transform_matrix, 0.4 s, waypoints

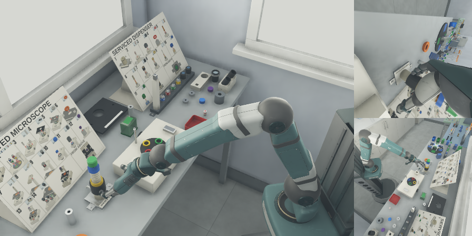R 660 -165 933, 44 -71 -55, 67 67 -33, 90, tips 15 -4 125, 24 96 125, 7 106 124. Base. Camera 587 626 1930, -13 -72 -68, -98 17 1
matrix: -0.599 0.670 0.439 0.660 0.225 0.667 -0.710 -0.165 -0.768 -0.327 -0.550 0.933; gripper: 0.090; thumb: 0.015 -0.004 0.125; index: 0.024 0.096 0.125; middle: 0.007 0.106 0.124
base: 0.000 0.000 0.000

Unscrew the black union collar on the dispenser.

matrix: -0.611 0.645 0.459 0.719 0.204 0.689 -0.696 -0.158 -0.765 -0.332 -0.552 0.933; gripper: 0.085; index: 0.024 0.097 0.126; middle: 0.007 0.097 0.125
base: 0.000 0.000 -0.001
